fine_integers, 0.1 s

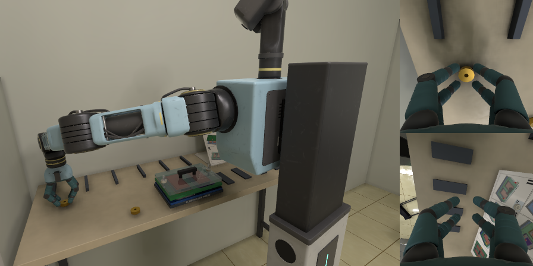R 358 -181 923, 0 0 -100, 100 5 0, 22, tips 18 -19 131, 19 19 131, -19 19 131, -19 -19 131. L 516 521 827, 0 0 -100, -13 -99 0, 22, tips 19 19 131, 19 -20 131, -19 -19 131, -19 19 131. Base. Camera -348 529 1267, 78 -56 -27, -59 -81 -1
35816,-18108,92273,21665,22726,-1,2223,1829,-1919,13108,1857,1924,13117,-1857,1911,13117,-1857,-1920,13120,51591,52116,82654,31312,-2030,-51,2241,1854,1907,13120,1857,-1954,13101,-1857,-1891,13092,-1857,1878,13082,0,0,0

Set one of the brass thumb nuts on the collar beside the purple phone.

35821,-18093,92272,21673,22734,17,2207,1831,-1911,13166,1857,1942,13150,-1857,1913,13149,-1857,-1922,13152,51578,52169,81691,31327,-2030,-8,2241,1854,1904,13123,1857,-1952,13106,-1857,-1921,13101,-1857,1910,13091,1,19,4
